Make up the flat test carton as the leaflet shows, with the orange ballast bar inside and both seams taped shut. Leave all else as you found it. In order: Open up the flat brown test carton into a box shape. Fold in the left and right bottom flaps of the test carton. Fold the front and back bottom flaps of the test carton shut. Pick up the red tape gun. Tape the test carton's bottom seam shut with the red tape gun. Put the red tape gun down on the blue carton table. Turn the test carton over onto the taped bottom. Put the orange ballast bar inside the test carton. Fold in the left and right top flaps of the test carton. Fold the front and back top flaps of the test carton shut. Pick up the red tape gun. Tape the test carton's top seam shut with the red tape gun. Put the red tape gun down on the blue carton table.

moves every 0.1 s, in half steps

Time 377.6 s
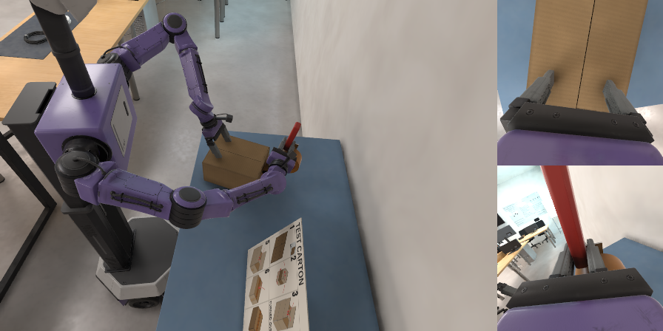C549 R557698451535500594591522466027e474668354 L493730468540590486466500406093e441636541

R498450502
R500456500
R498464502
R490470505500498498500
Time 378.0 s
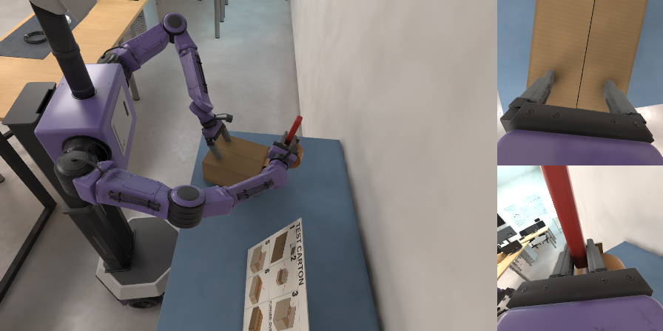C549 R556690451535500594592522466027e474664352 L493730468540590486466500406093e441636541

R481474509498500494500
R475476512497500490500
R471478512495500486500
R469482512495498484500
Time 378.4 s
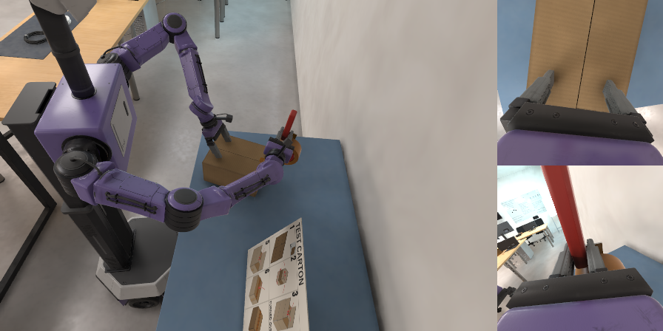C549 R553686452535500594593515465027e473662348 L493730468540590485466500406093e441636541

R467486514495498484500
R467490514495498484500
R467492514495500484500
R467494514495500484500
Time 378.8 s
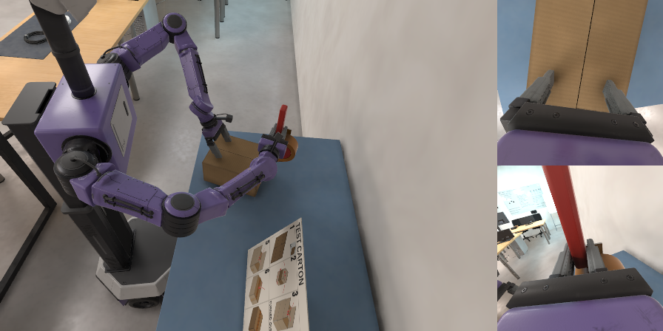C549 R546684455534500594594502466027e472662345 L493730468540590485466500406093e441636541

R467498514495500484500
R467502514493500484500
R469504512493500484500
R469506512
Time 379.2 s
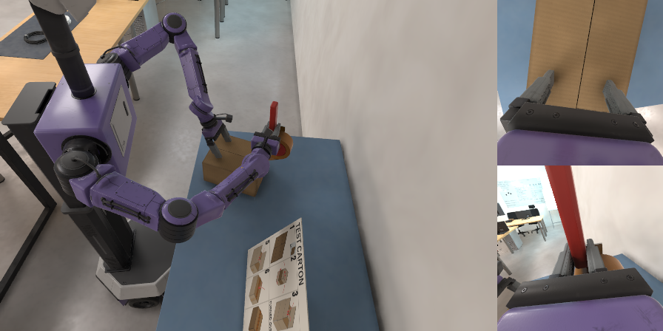C549 R541683457535500594594493465026e471664342 L493730468541590485466500406093e441636541

R467508512
R459510517
R449510521
R441510524
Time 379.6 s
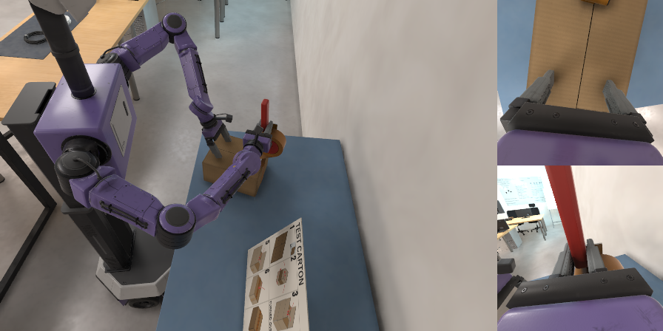C549 R532683460535500594593491465026e469668339 L493730468541590485466500406093e441636541

R439510526
R439510524
R441510524
R459510517
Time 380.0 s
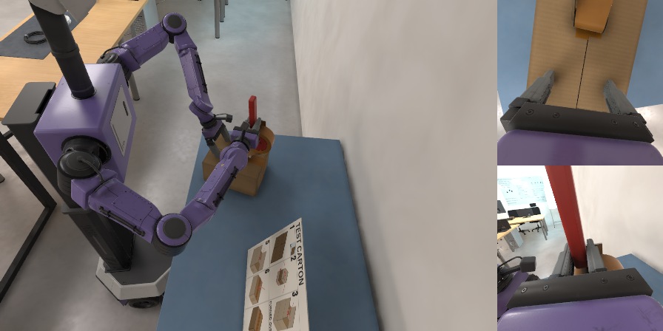C549 R522683464535500594593491465026e466676338 L493730468541590485466500406093e441636541

hold
hold
hold
hold
R490510505500500500500 L503494514
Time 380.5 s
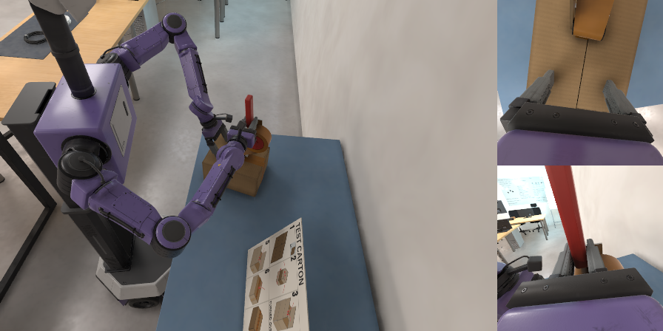C549 R520683464534500594593491466026e465679337 L493730468541590485466500406093e441636541

R477510511 L512472533
R457510519498500496500 L537462574
R443510525496500492500 L563460608500500502500
R437510526495500488500 L578472633
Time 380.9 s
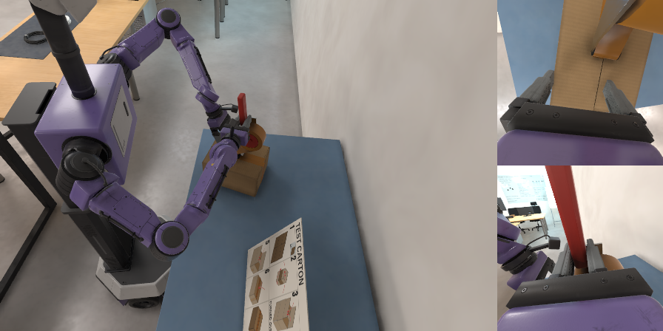C549 R512683467535500594593487466026e462685338 L499725480539591486466500406094e435634546

R436510528495500486500 L586480631500500504500
R424514531493500480500 L581490585
R408518536488500473500 L576494529502500504500
R396522538486500467500 L569500488
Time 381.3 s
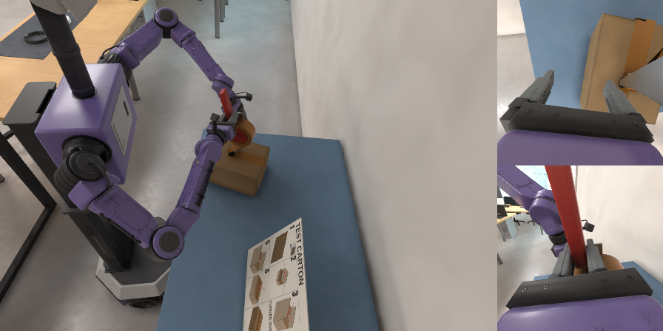C549 R501683472535500594591474467026e457695341 L511723494537592486465499406094e432635549

R390526543486500465500 L568500472502500504500
R388526543486500465500 L568502468502500504500
R389526545486500465500 L564502464
R389530545486498465500 L538506434502500504500
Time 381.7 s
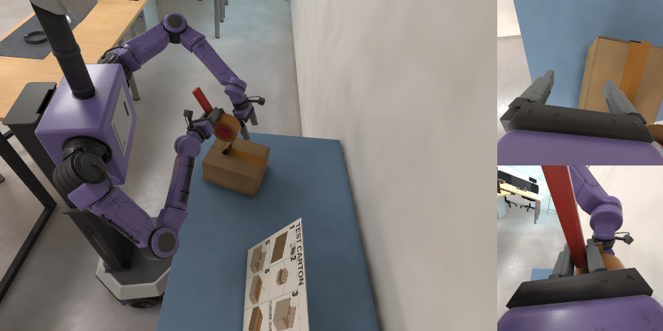C549 R480687479535500594580447470027e451706346 L523723488535593487465500406094e441636540

R389536545486498463500 L510508397502500504500
R388540543486498463500 L486514369502500504500
R392544539486500463500 L480516363502500504500
R408542534488500467500 L475528381
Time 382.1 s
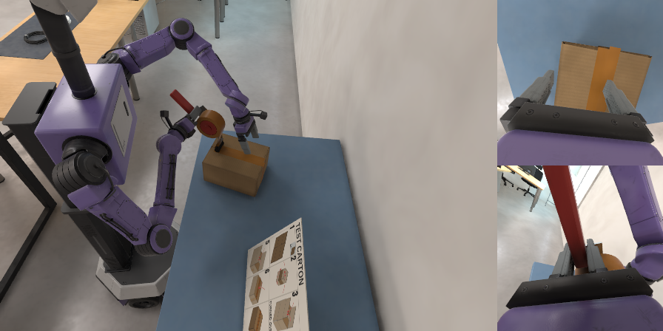C549 R462693486535500594563426476027e444713352 L522725467532594488465500406094e451635528

R426538529488498473500 L476538409
R445530523493498482500 L483544447
R459520519495498488500 L491542477
R467508514498500496500 L498530494
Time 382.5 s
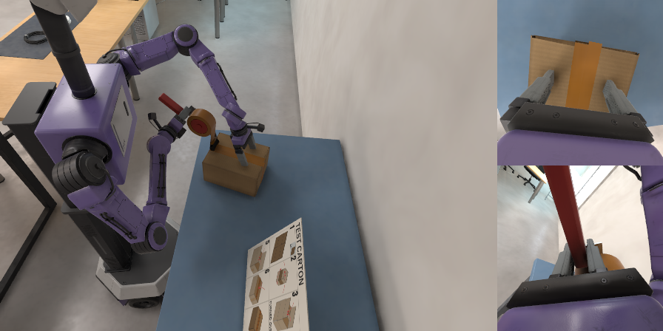C549 R452697489534500594553417480027e439717356 L520730459532594488466500406094e455637521

R469500512
R475500510
R479508509e477516513
R486514507e474514508
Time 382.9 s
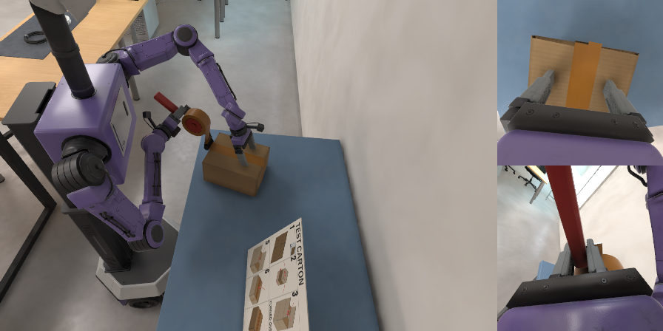C549 R448698491535500594554418480026e436719359 L520730459533594488466500406094e455637521

R496518502
R510516495
R520514493
R520518493
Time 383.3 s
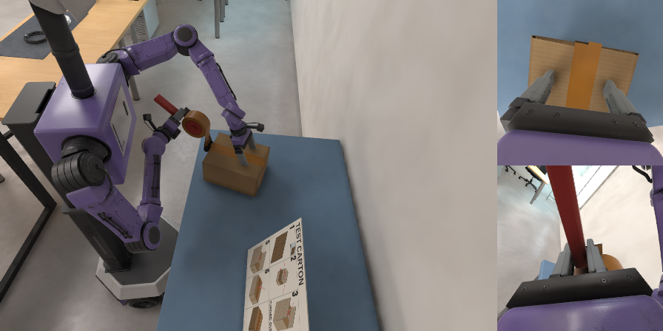C549 R447700491534500594555419480026e433720358 L520730459533594488466500406094e455638521

R516524495
R512534495
R510538497
R508540498
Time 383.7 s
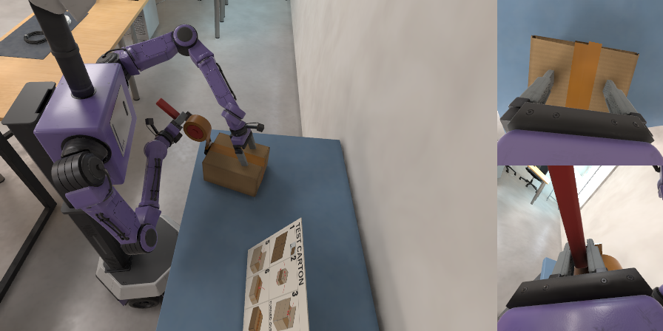C549 R448706491534500594556419480027e431721356 L520730459533594488466500406094e455638521

R508540498
R508528498
R508516498
hold
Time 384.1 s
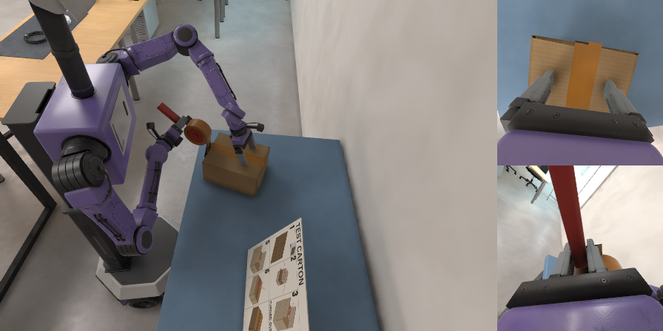C549 R448711491534500594556419480027e427722356 L520730459533594488466500406094e455638521

hold
hold
R529484490505500512500
R549466481512500527500
R567452474516500539500
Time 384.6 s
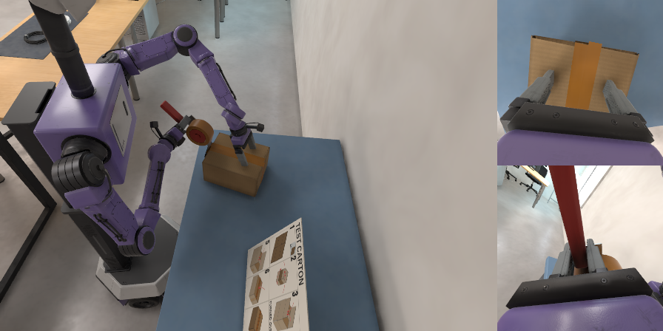C549 R451709490534500594562424478027e429722355 L520730459533594488466500406094e455638521

R563450476517502541500
R527460490512502529500
R488468505507502518500e491510517 L498516500
R473470512 L501480518
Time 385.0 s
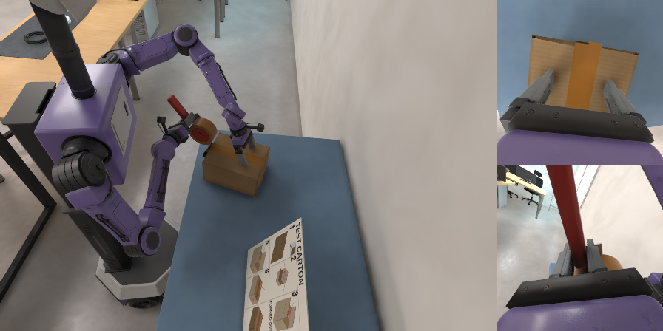C549 R457702488534500594575440473027e433720354 L520730459532594488466500406094e455637521

R480466507502500504500 L501438542500498502500
R494460502502500502500 L494398564496490498500
R498458502502500504500 L478378573490482497500
R498458500502500504500 L461380579486474497500
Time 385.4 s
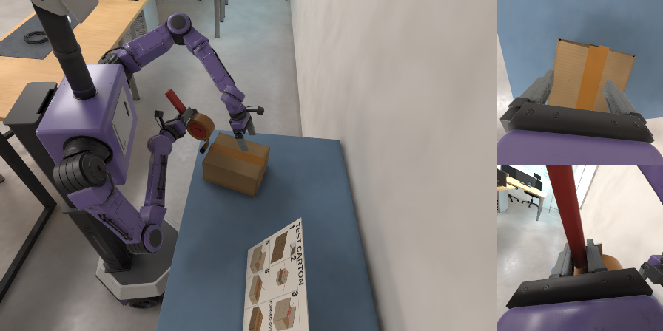C549 R455695489535500594578444471026e434720356 L518715469534593487472497404094e448631529

R498458500502500504500 L451382581484470497500
R500458500502500504500 L447386583484468497500
R502458500502500504500 L445388584484468497500
R502458500 L443388584484468497500
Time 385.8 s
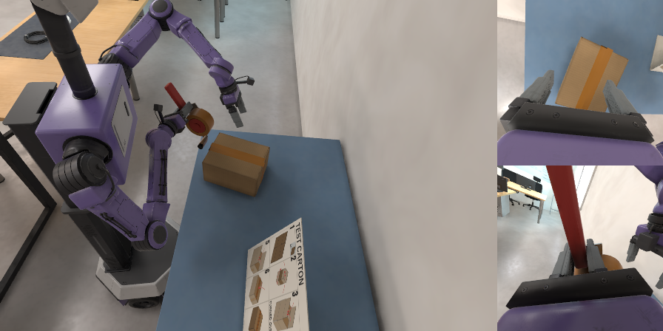C549 R455688489535500594580447471026e438718358 L509696483539591485490488401094e431625545

R500458498502500502500 L441388582484468497500
R500458498502500504500 L441388582484468497500
R500460498502500504500 L445394578484468499500
R500470500 L459424555
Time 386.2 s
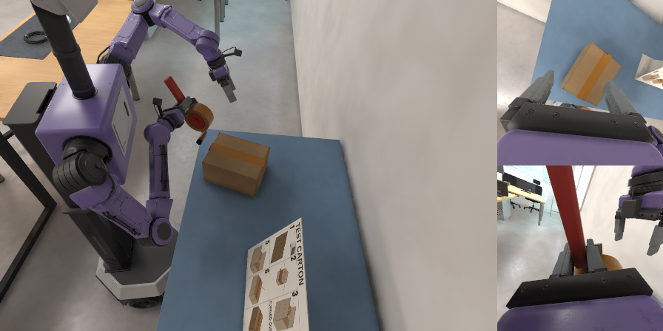C549 R455682488535500594581449470026e442717360 L500677496544588484508479403094e412627556

L478460529494488500500
L493488508
hold
hold
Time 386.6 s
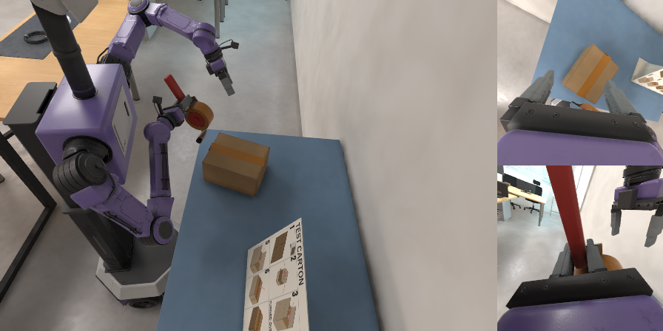C549 R455681488535500594581450470026e443716361 L498674498544588484511477403094e407629558

hold
hold
R500500500500500500500
R500498500498496498500
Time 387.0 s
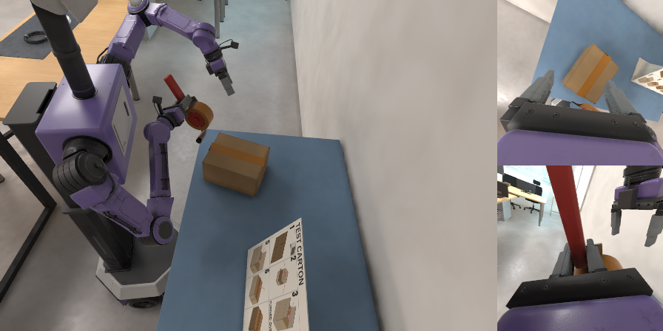C549 R455681489535500594581450470026e443716361 L498674498544588484511477403094e407629558

R500494506494472494500
R504490508485448489500
R536494498472446494500
R575500481460462498500
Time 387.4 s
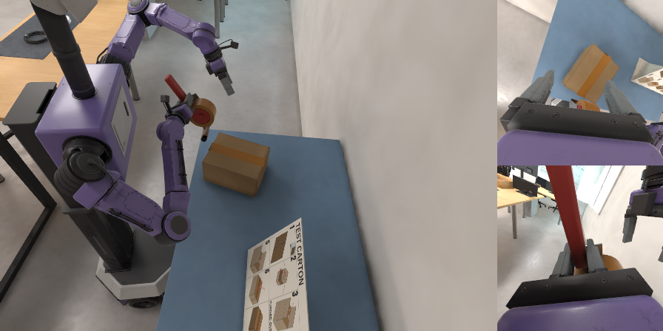C549 R457681490510509599584446496026e459701356 L498674498544588484511477403094e407629558

R616508463452488501500e597288448
R641512449450510501500e557316454
R650520435450524499500e528352462
R652526425448530499500e512380469
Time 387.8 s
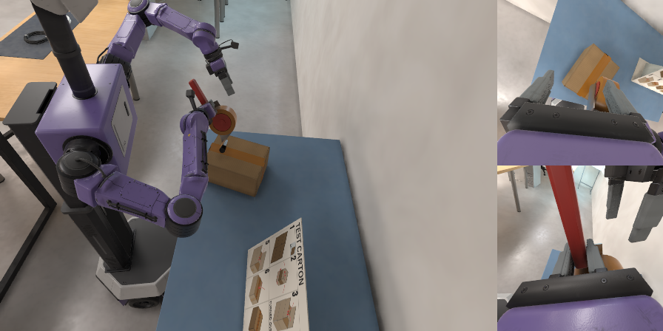C549 R480684482514537592585448508026e472669348 L498674498544588484511477403094e407629558

R645534413446530501500
R636538400444530503500
R623540386442526508500
R610540373439524512500
